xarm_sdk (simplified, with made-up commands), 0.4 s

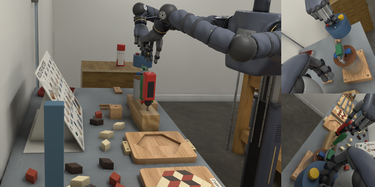R 476 -287 247, 0 0 -100, 22 98 0, 16, tips 15 30 124, 24 60 125, 6 62 125, -10 43 56, -22 42 51. L 541 -52 258, 0 0 -100, -15 99 0, 29, tips 15 -25 125, 24 -69 126, 6 -69 126, -10 -40 66, -21 -39 60. Base. Camera 1147 1190 509, -40 -87 -28, -92 39 7
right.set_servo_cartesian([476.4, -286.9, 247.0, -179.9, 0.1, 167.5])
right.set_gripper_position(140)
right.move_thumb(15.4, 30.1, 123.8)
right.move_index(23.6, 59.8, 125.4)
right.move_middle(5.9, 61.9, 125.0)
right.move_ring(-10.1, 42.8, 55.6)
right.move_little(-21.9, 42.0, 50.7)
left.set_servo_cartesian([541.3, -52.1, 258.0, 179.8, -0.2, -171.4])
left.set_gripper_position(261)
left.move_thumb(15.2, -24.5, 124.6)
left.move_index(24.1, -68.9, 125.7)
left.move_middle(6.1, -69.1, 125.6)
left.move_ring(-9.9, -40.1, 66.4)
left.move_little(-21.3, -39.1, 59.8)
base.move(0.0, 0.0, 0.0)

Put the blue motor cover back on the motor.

right.set_servo_cartesian([487.6, -257.5, 284.2, -179.9, 0.1, 167.0])
right.set_gripper_position(6)
right.move_thumb(16.4, 42.6, 120.0)
right.move_index(22.6, 53.0, 122.6)
right.move_middle(5.8, 55.1, 122.3)
right.move_ring(-10.3, 43.1, 55.3)
right.move_little(-21.5, 42.1, 50.6)
left.set_gripper_position(259)
left.move_thumb(15.1, -24.9, 124.3)
left.move_index(24.1, -69.1, 125.7)
left.move_middle(6.0, -69.0, 125.7)
left.move_ring(-10.0, -40.1, 66.4)
left.move_little(-20.6, -38.7, 59.8)
base.move(0.1, 0.0, 0.0)
